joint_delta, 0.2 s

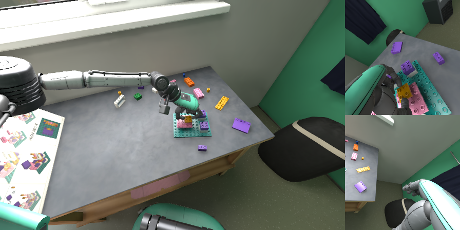R joints 65 110 -19 130 103 -76 32, 396 -339 377, 0 0 -100, 100 0 0, 96, tips 15 -12 123, 21 106 124, 4 106 125, -13 107 122, -28 104 102. L joints 96 41 -105 96 102 -38 -31, 513 41 45, 0 0 -100, -23 97 0, 16, tips 17 -25 107, 17 -67 108, 7 -45 63, -10 -43 56, -22 -42 51. Torso joints 172. Base. Head 12 40. Camera 175 18 507, 59 16 -79, 20 -98 -5

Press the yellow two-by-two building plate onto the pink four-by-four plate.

L495497505492511493486485t499496498i501507497m500501501r500500500l500500500 B500500500
